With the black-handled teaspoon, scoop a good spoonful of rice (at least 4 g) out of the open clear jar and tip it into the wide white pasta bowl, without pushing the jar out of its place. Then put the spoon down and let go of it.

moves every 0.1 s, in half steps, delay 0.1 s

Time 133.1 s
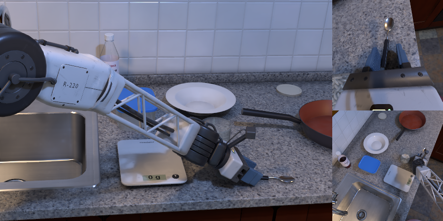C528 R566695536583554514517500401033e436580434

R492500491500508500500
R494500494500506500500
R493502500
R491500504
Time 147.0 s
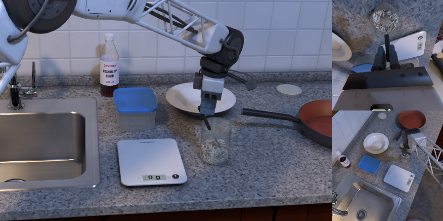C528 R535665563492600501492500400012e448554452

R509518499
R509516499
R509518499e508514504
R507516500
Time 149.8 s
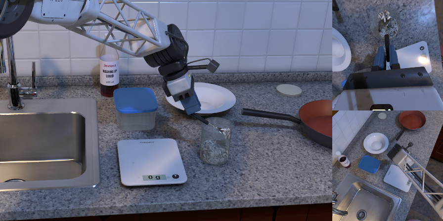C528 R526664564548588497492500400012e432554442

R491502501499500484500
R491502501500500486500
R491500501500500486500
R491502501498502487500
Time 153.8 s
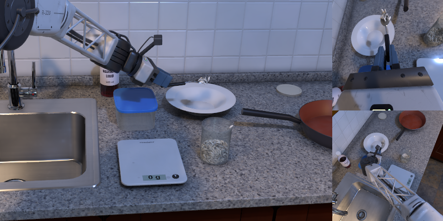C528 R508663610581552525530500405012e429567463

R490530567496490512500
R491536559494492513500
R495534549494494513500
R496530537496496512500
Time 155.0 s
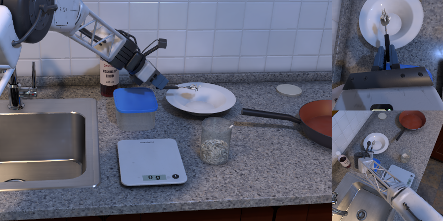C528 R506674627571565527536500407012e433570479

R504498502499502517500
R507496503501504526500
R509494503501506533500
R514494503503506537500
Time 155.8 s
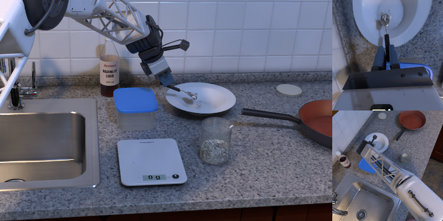C528 R510672628539588527523519405012e440563482

R517496503516516530500
R514494503518518527500
R511494502518520524500
R508496502520522523500
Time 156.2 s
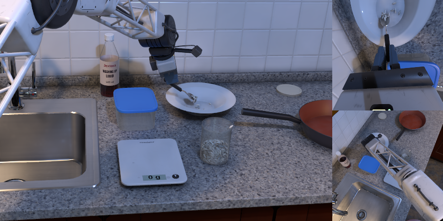C528 R513671629525591534505534406012e444563481

R508496502520524523500
R510494501521524520500e506506487
R510494501519524518500
R508496502519524518500
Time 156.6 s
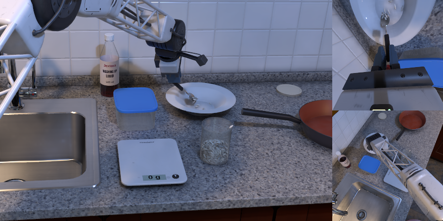C528 R515670629518588544483546413012e445563478

R507498500519526518500
R507494500521526517500
R507494500521526517500
R507498500518526517500
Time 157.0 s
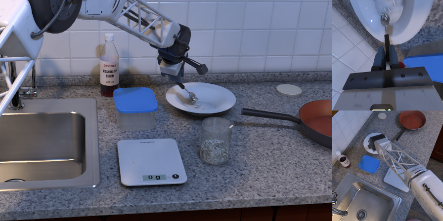C528 R517669630516583553460555426012e446563475

R507498500518528517500
R507496500518528517500
R507496500518528517500
R506496498520528516500
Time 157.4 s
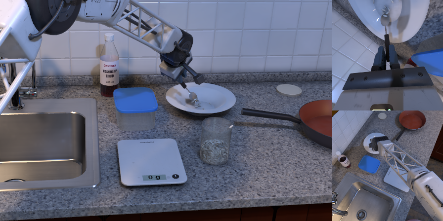C528 R519669630517578561440557444012e445563473

R506496498520526516500
R504498499516520513500
R503500498509516511500
hold
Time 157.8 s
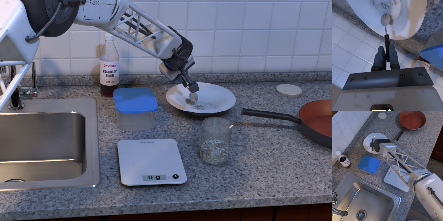C528 R520668629520572566426556462012e445563471

hold
hold
hold
hold
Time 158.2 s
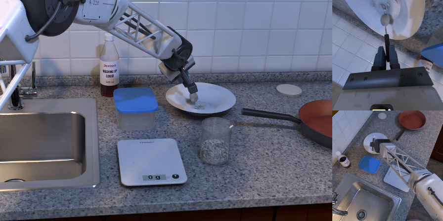C528 R520668629521572566426555463012e445563471

R501500502498498494500
R502498503496494486500
R502496503491490479500
R504496502487486473500
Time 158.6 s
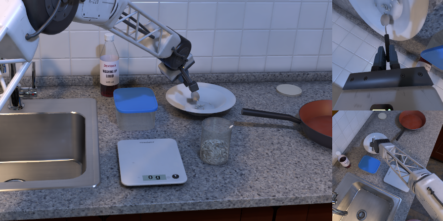C528 R520668630524572565433561458012e445561472

R505496504484484470500
R504496502484486470500
R505496504486486468500
R505498504486484468500
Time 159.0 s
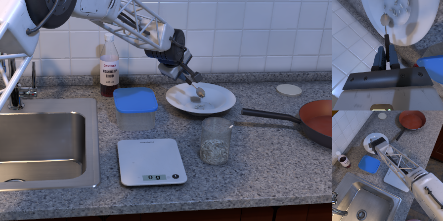C528 R521667630534573560453568444012e444560474

R505498504486484468500
R504496502486486468500
R502496503484486470500
R503496505486484471500
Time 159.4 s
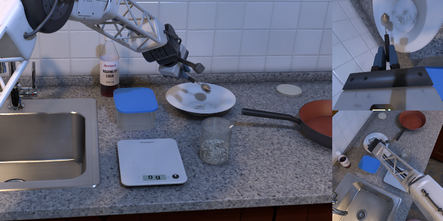C528 R522666631544570557476570432012e442563474

R505500504487484470500
R504500502486486468500
R504498502486486468500
R503498505486484468500
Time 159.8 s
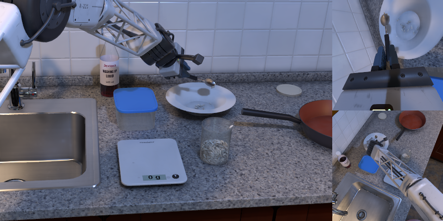C528 R523666632552566555497566425012e441566474

R503500505487484470500
R502500503486486471500
R504500502489490476500
R502500503493492483500
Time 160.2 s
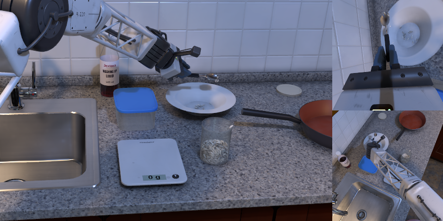C528 R523666633560559555520555419012e439572474

R501500502496496491500
hold
hold
hold
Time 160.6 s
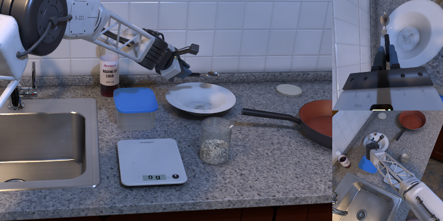C528 R524666633561557555524553418012e439573473

hold
hold
hold
hold
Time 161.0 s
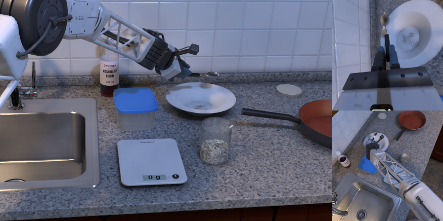C528 R524666633561557555524553418012e439573473

R504498488497500499500
R511494473494502499500
R523488451491504497500
R530486434486506493500
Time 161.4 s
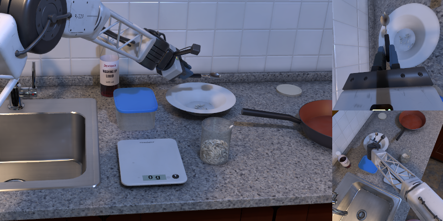C528 R526665627563558552523549416012e439570471

R534486422483506492500
R537486415481506493500e494476456
R539486411484508494500e496478455
R539488411484508494500e496478457
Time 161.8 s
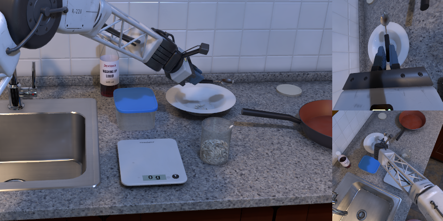C528 R534662609568561541522537410012e438565461

R540490413483508492500
R539490414484506494500
R539494411484506494500
R541498410484506494500
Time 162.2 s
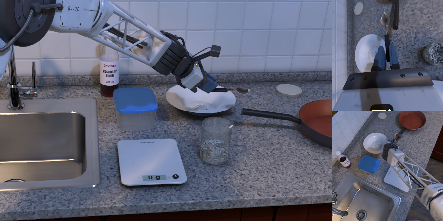C528 R542660591572562531519525405012e437560453

R541500410484506494500
R541502410487508494500
R541502410487506494500
R538506410488506496500
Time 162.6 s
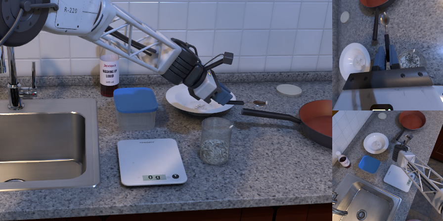C528 R551660571576561521516515402012e436557445

R540510408489506495500
R540514408489504495500e494504466
R541522410489504495500e496508469
R540528413491504497500e498508475
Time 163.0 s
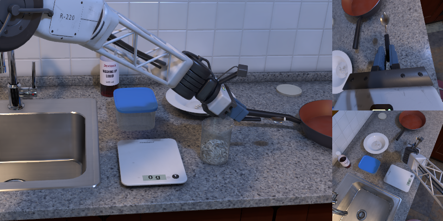C528 R560663552579560514513507401012e435557438

R538540420491504497500
R532550428491504497500
R522566449
R513576472497502499500
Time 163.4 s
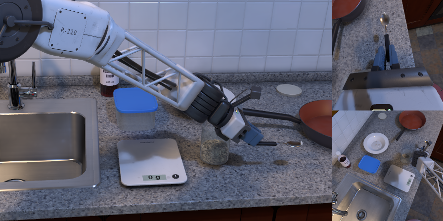C528 R567674537580559509511501401012e437561435

R505576489
R501570497
R500560500
R498550501
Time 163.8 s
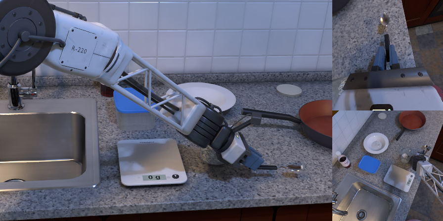C528 R567689535580559508510500401012e441567439

R498536501
R497526499
R490512499501500497500
R482508498501500497500
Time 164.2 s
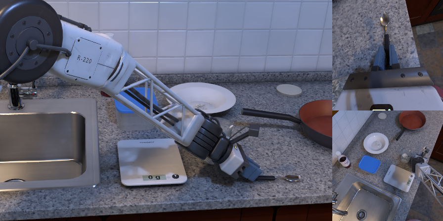C528 R566695535581559508510500401012e441570441

R482504498500500493500
R486504500502500492500
R491506501501500494500
R497500499
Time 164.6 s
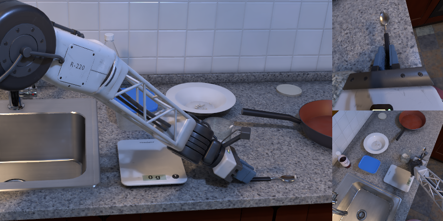C528 R563696535583555509510500401012e439573439

hold
hold
hold
R500500500500500500520
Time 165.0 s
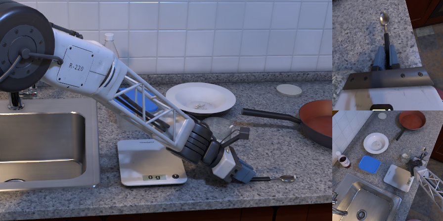C528 R563696535583555509510500401012e439573439

hold
hold
hold
hold
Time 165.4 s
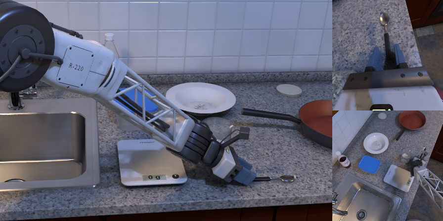C528 R563696535583555509510500401032e439573439

hold
R500498500500500500512e497506495
R499488498
R494472499500500500520
R484448498
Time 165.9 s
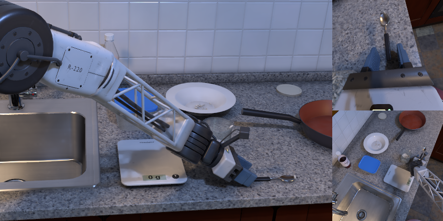C528 R563694535583555509510500401051e438572437

R474432498
R464418497
R455418497
R449418496
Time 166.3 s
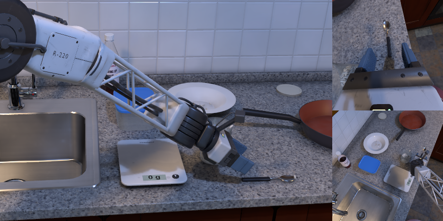C528 R557679534583555509510500401064e430563430

R452426493
R464448497
R479468497
R492488498
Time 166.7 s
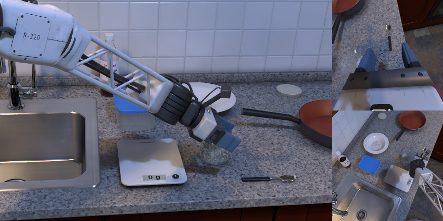C528 R548666534583555509510500401064e423558423

hold
R500502500
hold
hold
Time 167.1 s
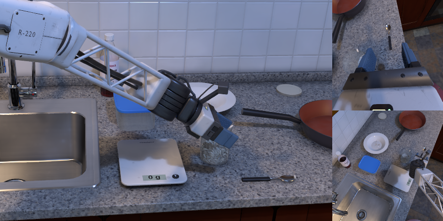C528 R547665533583555509510500401064e423558423

hold
hold
hold
hold
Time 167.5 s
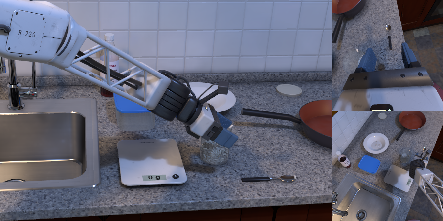C528 R547665533583555509510500401064e423558423

hold
hold
hold
hold
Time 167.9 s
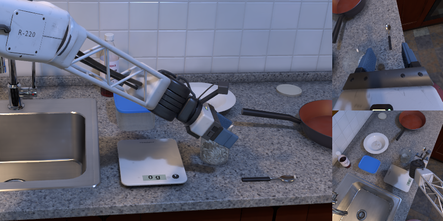C528 R547665533583555509510500401064e423558423

done
